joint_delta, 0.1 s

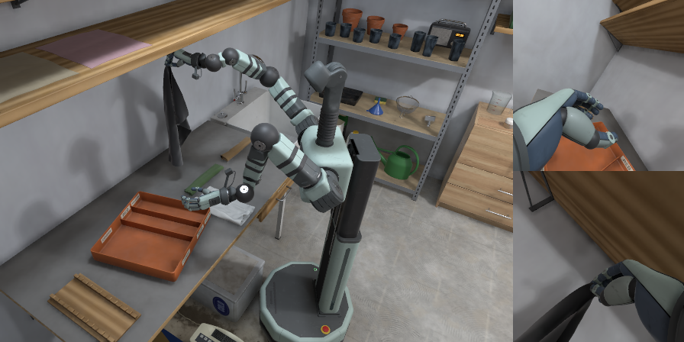R joints 133 41 83 71 51 36 -61, 681 -331 1441, 75 -24 -62, 59 -20 78, 0, tips 15 44 100, 18 48 105, 4 43 104, -10 41 103. L joints 137 -8 24 131 78 58 154, 554 160 1161, 86 -49 -12, -49 -87 1, 44, tips 12 -11 105, 18 -68 105, 4 -68 106, -11 -68 102. Torso joints 783. Base. Camera 345 1124 2039, -3 -78 -62, -100 1 3

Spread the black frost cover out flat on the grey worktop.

R486455502465479492496500t503522485i498478489m500494496r500500500 L502501500502499500499501t500500500i500500500m500500500r500501500 B496496480
